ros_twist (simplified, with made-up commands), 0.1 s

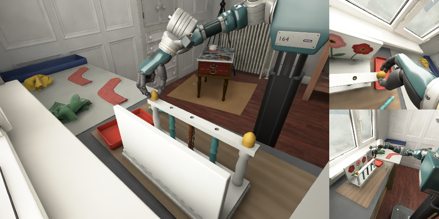R 606 -258 213, 1 1 -100, 83 -55 1, 23, tips 14 27 125, 24 65 125, 6 66 125, -10 40 66, -21 39 60. Base. Camera 952 134 484, -59 -59 -55, -68 73 -5

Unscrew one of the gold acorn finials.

twist: {linear: {x: -0.003, y: -0.004, z: -0.001}, angular: {x: -0.02, y: 0.01, z: 0.03}}
gripper: {position: 0.005}
thumb: {thumb_x: 0.007, thumb_y: 0.068, thumb_z: -0.021}
index: {index_x: -0.004, index_y: -0.034, index_z: -0.007}
middle: {middle_x: -0.005, middle_y: -0.033, middle_z: -0.012}
ring: {ring_x: 0.000, ring_y: 0.000, ring_z: -0.010}
little: {little_x: 0.005, little_y: 0.000, little_z: -0.010}
cmd_vel: {linear: {x: 0.000, y: 0.000}, angular: {z: 0.00}}
